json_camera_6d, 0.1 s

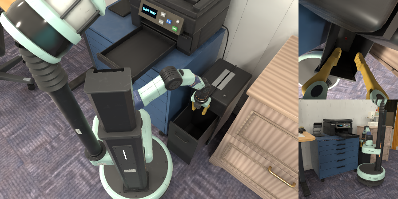R 266 52 1106, 13 51 85, 82 42 -38, 40. Camera 1388, -2 -58 -81
{"arm": {"position": [0.266, 0.052, 1.106], "rotation": [0.551, -0.751, 0.363, 0.824, 0.423, -0.377], "gripper": 0.040}}

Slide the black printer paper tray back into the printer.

{"arm": {"position": [0.263, 0.022, 1.060], "rotation": [0.552, -0.748, 0.369, 0.825, 0.425, -0.373], "gripper": 0.040}}
